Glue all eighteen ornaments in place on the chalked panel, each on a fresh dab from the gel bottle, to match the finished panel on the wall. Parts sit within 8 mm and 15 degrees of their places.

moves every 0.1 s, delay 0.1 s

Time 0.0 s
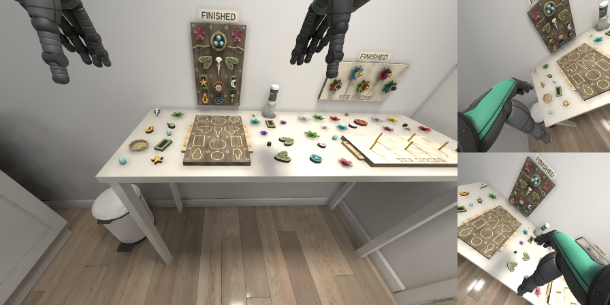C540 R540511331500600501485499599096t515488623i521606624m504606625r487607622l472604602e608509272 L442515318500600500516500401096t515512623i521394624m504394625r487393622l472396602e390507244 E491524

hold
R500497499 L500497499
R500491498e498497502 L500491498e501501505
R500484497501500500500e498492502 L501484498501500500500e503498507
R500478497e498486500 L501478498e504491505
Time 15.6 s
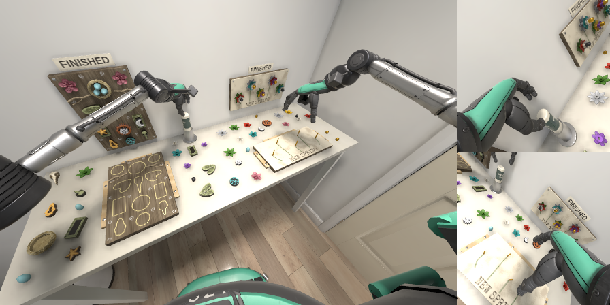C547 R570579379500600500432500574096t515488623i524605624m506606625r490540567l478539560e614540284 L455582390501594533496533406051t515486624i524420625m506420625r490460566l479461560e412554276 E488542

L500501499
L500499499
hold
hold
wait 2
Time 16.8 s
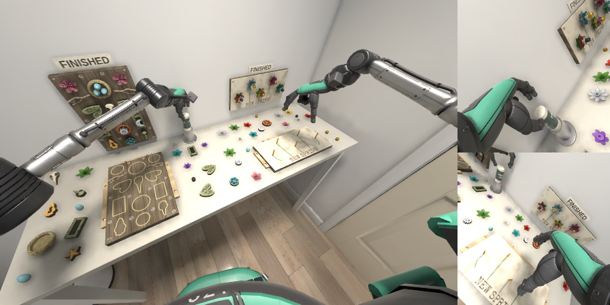C547 R570579379500600500432500574096t515488623i524605624m506606625r490540567l478539560e614540284 L454586390501594534496534406051t515486624i524420625m506420625r490460566l479461560e412556276 E488542

L500520500
L500516500
L500509500
hold
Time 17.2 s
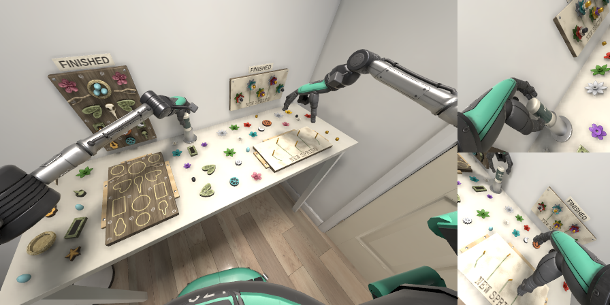C547 R570579379500600500432500574096t515488623i524605624m506606625r490540567l478539560e614540284 L453594390501594534496534406051t515486624i524420625m506420625r490460566l479461560e412559275 E488542

hold
L500499499t500496500i500503500m500503500
Lt500491500i500508500m500508500
Lt500488500i500512500m500512500
Lt500489500i500512500m501512500
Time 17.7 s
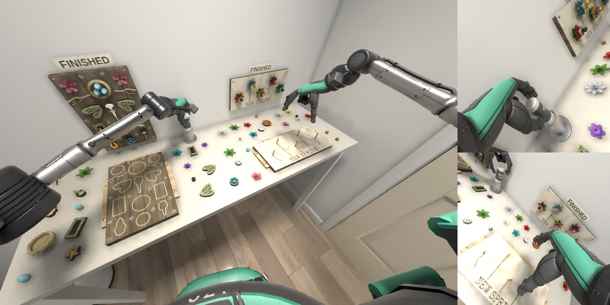C547 R570579379500600500432500574096t515488623i524605624m506606625r490540567l478539560e614540284 L453594390501594534496534406044t515483624i524423625m506423625r490460566l479461560e412560275 E488542

Lt500499500i500501500m500501500
Lt501495499i500500499m500500499r500500499l500500499
Lt501490497i499501499m500501498r500500497l500500497
Lt501491498i499503499m500503499l501500497
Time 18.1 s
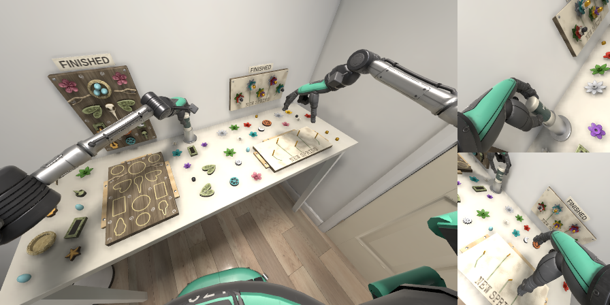C547 R570579379500600500432500574096t515488623i524605624m506606625r490540567l478539560e614540284 L453594390501594534496534406032t515477625i524430625m506430625r490460566l479461559e412560275 E488542

Lt501491498i499506499m500506499r500500497
Lr500500497l501499497
Lr500500497
Lr500500497l500500498
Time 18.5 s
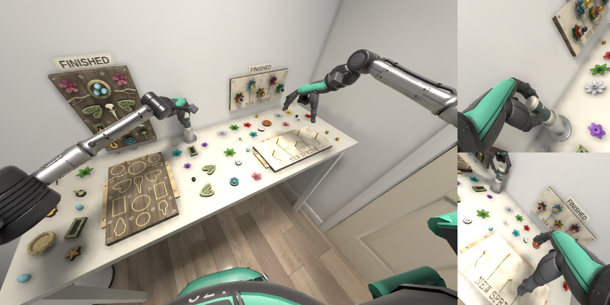C547 R570579379500600500432500574096t515488623i524605624m506606625r490540567l478539560e614540284 L453595390501594534496534406030t515476624i523431625m506431625r490460562l479461556e412560275 E488542

Lr500500497l500500498
hold
Lt500490498r500499498l500499498
hold
hold
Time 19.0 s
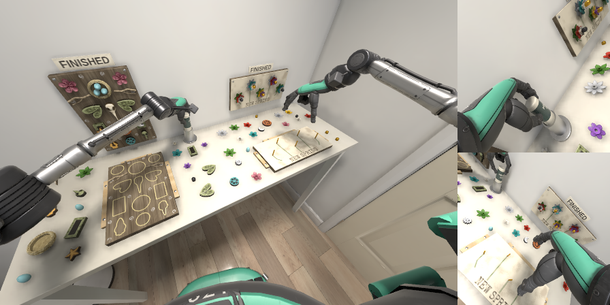C547 R570579379500600500432500574096t515488623i524605624m506606625r490540567l478539560e614540284 L453594390501594534496534406030t515476624i523431625m506431625r491459558l479459552e412560275 E488542

L500493500r499499499l500499499
L500484500
L500469500e496485503
L501459497t501490498i500504499r500499499e494481503
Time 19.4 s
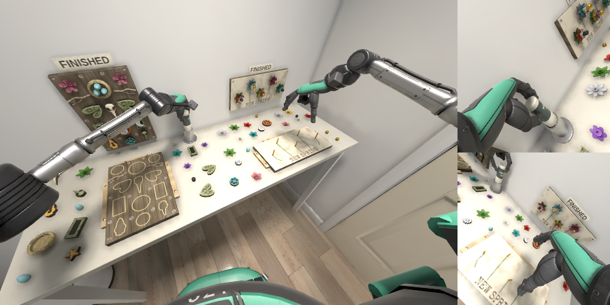C547 R570579379500600500432500574096t515488623i524605624m506606625r490540567l478539560e614540284 L454590390501594534496534406030t515476624i523431625m506431625r490459557l478458551e412559275 E488542

L508463483
L516475468
L520487458
L523496453
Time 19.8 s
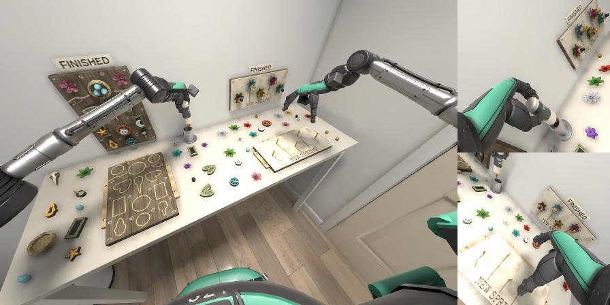C547 R570579379500600500432500574096t515488623i524605624m506606625r490540567l478539560e614540284 L458576381501594535496535406029t515475624i524432625m506431625r490458556l478458551e408554274 E488542

L523500454e487505488
L521500458
L516500469
L510500480
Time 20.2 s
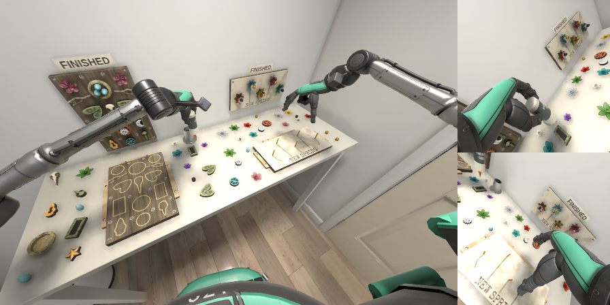C547 R570579379500600500432500574096t515488623i524605624m506606625r490540567l478539560e614540284 L468576363501594535496535406029t515475624i524432625m506432625r490458556l478458551e402556269 E488542

L505500491
hold
hold
L500500499
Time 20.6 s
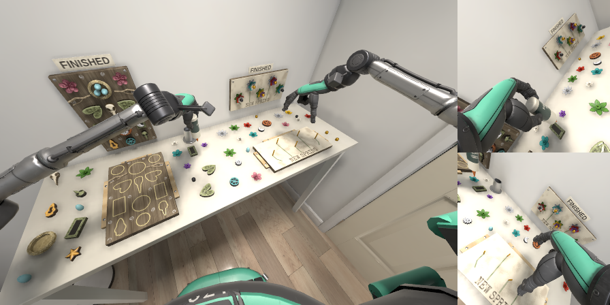C547 R570579379500600500432500574096t515488623i524605624m506606625r490540567l478539560e614540284 L469576359501594534496534406029t515475624i524432625m506431625r490458556l478458551e401557268 E488542

hold
B500493506
B501482516
B503470528
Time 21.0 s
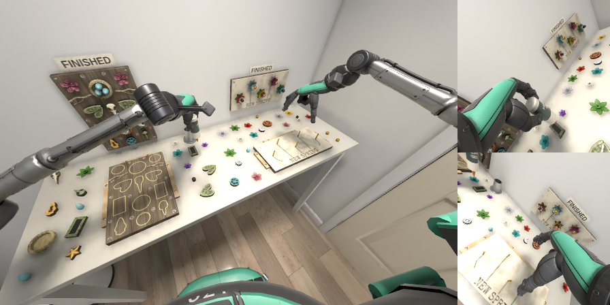C547 R570579379500600500432500574096t515488623i524605624m506606625r490540567l478539560e614540283 L470576359502594534496534406029t515475624i524432625m506432625r490458556l478458551e402557269 E488542

B505460536
B506453542
B506450545
B506451545
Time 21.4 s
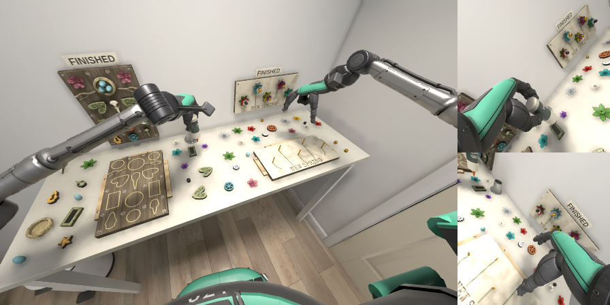C547 R570579379500600500432500574096t515488623i524605624m506606625r490540567l478539560e612540281 L469576359501594534496534406029t515475624i524432625m506431625r490458556l478458551e399557269 E488542

B505456541
B504464534
B503474524
B502486513
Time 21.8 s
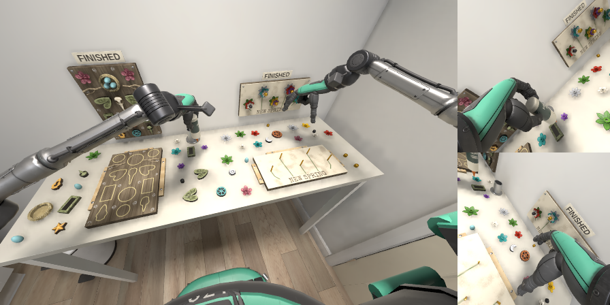C547 R570580379500600500432500574096t515488623i524605624m506606625r490540567l478539560e612540282 L469576359501594534496534406029t515475624i524432625m506432625r490458556l478458551e399557268 E488542

hold
hold
hold
hold
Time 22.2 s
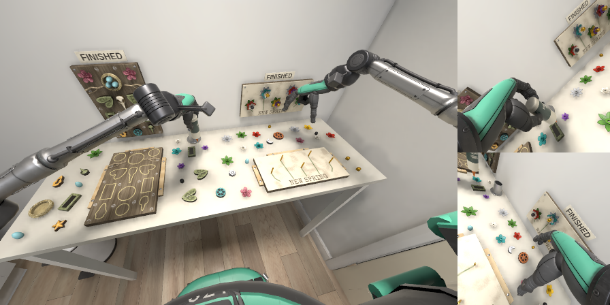C547 R570579379500600500432500574096t515488623i524605624m506606625r490540567l478539560e614540284 L470576359502594534496534406029t515475624i524432625m506432625r490458556l478458551e402557268 E488542

hold
Lt502490498m500505498r500499499
hold
hold
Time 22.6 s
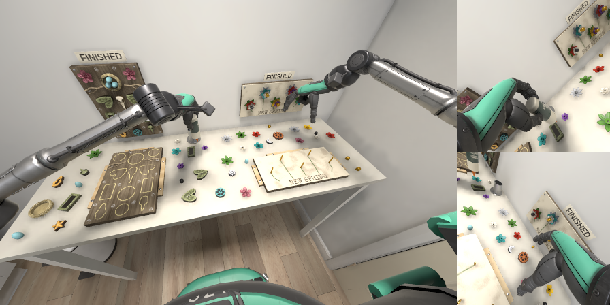C547 R570579379500600500432500574096t515488623i524605624m506606625r490540567l478539560e613540284 L469576359501594534496534406029t515475624i524432625m506432625r490457556l478458551e401557268 E488542

R497502506500501500500t500503501i500494501m500497500 L493499495500502500500
R495507514500503500500t500508501i500489501m500492500 L487499489500504500500
R493520522500506500500t500512501i500486500m500488500 L476500481500507500500
R492533526500508500500t500512500i500488500m500488500 L467500474500510500500
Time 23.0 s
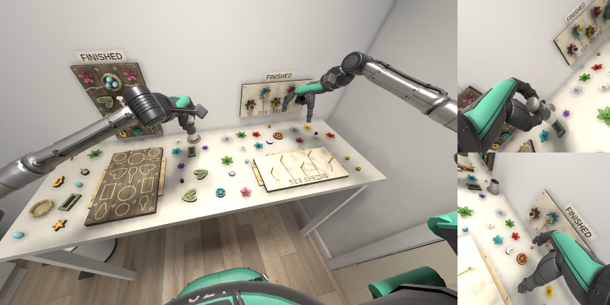C547 R568582383500600500435500576089t515494624i524596626m506601625r490540567l478539560e611541286 L466576356503594534492534406029t516476624i524432625m506432625r490457556l478458551e398557265 E488542

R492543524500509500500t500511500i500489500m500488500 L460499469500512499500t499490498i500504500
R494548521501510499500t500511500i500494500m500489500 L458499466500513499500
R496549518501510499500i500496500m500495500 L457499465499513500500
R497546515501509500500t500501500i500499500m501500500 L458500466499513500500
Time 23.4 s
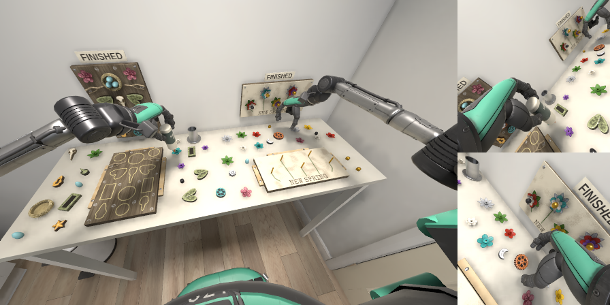C547 R565603394500600499447501585059t515509624i524583625m506585625r490540567l478539560e602549295 L447576340509594533473534410029t515475624i524432625m506432625r490457556l478458551e380551239 E488542

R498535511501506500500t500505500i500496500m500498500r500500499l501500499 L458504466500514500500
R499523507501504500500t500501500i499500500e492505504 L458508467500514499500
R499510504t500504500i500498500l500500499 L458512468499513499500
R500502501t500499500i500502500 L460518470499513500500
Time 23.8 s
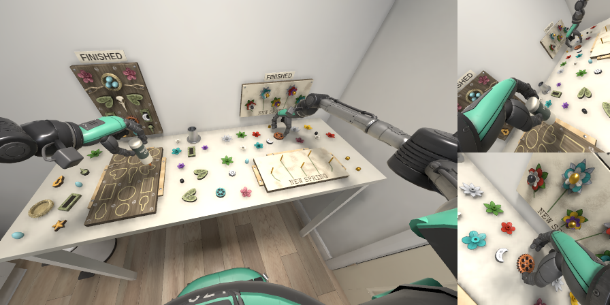C547 R565614398500600500453500588056t515512624i523582625m506583625r490540566l479539559e598553297 L431579327515594531457534416028t515475624i524432626m506432625r490457556l478458551e375543220 E488542

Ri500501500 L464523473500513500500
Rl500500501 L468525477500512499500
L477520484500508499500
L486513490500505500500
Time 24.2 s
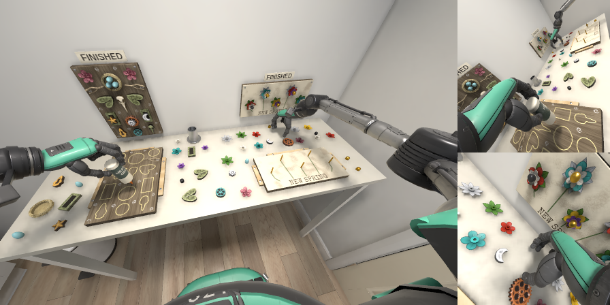C547 R564614398500600500453500588056t515511624i524582625m506583625r490540566l478539560e597553297 L417589316521594527443534425028t515475624i524432626m506432625r490457556l478458551e375535206 E488542

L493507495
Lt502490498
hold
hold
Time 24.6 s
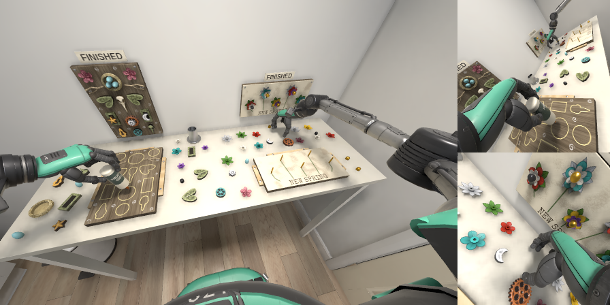C547 R564614398500600500453500588056t515511624i523582625m506583625r490540566l478539560e597553297 L415591314522594526441534427028t515475624i524432626m506432625r490457556l478458551e375535205 E488542

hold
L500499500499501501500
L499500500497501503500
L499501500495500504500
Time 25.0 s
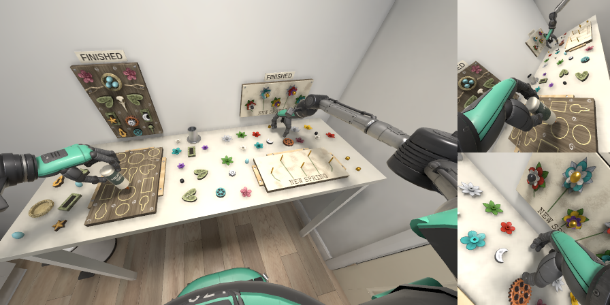C547 R564614398500600500453500588056t515511624i523582625m506583625r490540566l478539560e597553297 L415591314521595525440533427028t516475624i524432626m506432625r490457556l478458551e375535205 E488542

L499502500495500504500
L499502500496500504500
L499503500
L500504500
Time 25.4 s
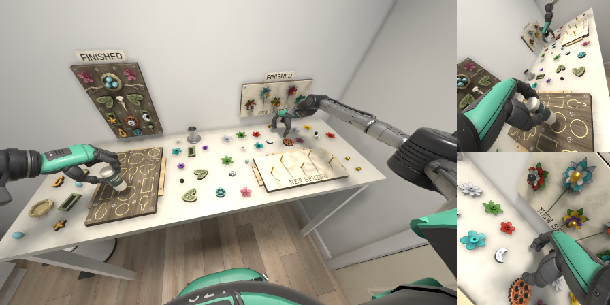C547 R564614398500600500453500588056t515511624i523582625m506583625r490540566l478539560e597553297 L414592314515597519438524425028t516475624i524432626m506432625r490457556l478458551e375536207 E488542

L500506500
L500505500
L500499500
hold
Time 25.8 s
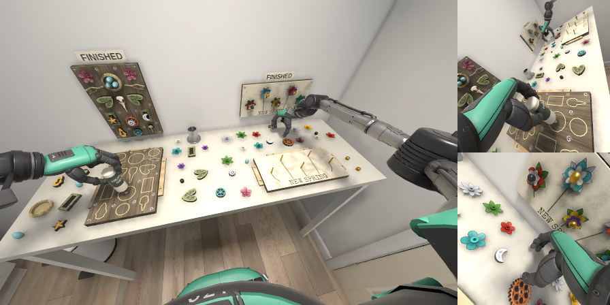C547 R564614398500600500453500588056t515511624i523582625m506583625r490540566l478539560e597553297 L414594314515597519438524425028t516475624i524432626m506432625r490457556l478458551e375537208 E488542

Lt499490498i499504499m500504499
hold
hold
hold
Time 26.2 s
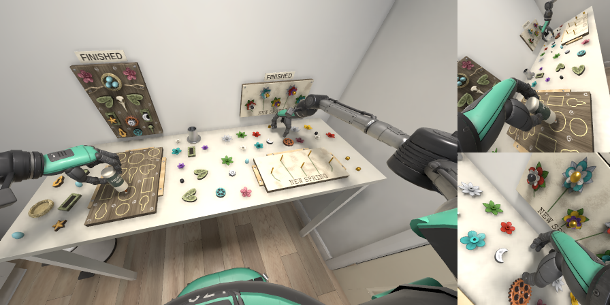C547 R564614398500600500453500588056t515511624i523582625m506583625r490540566l478539560e597553297 L414594314515597519438524425028t515475624i524432625m506432625r490457556l478458551e375537208 E488542

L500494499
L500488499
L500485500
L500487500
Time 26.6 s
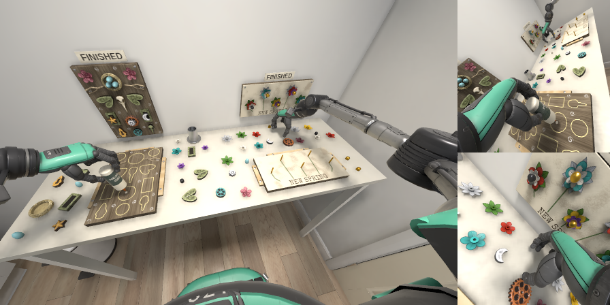C547 R564614398500600500453500588056t515511624i523582625m506583625r490540566l478539560e597553297 L414590314515597519438524425028t515475624i524432625m506432625r490457556l478458551e375536207 E488542

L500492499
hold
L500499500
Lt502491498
